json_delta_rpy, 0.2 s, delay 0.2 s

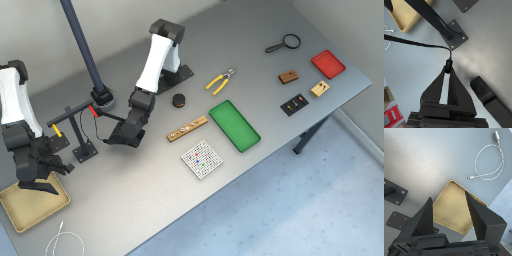R 260 -304 117, 31 1 -95, 71 -67 22, 75. L 204 -80 88, -2 -53 -85, -63 66 -40, 13. Camera 807 -270 1407, -32 32 -89, 58 81 8

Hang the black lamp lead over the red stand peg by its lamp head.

{"left": {"position": {"x": -0.4, "y": -0.2, "z": -0.5}, "grip": 0.10}}
